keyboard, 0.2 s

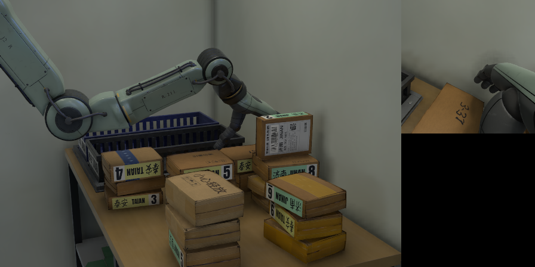R 126 409 1333, -6 98 20, 94 -2 34, 115, tips 19 -35 135, 28 146 135, 5 146 136, -16 146 132. Base. Camera 521, 0 27 96, 100 1 0

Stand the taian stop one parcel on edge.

> f6 w2 ring 0 2 -1
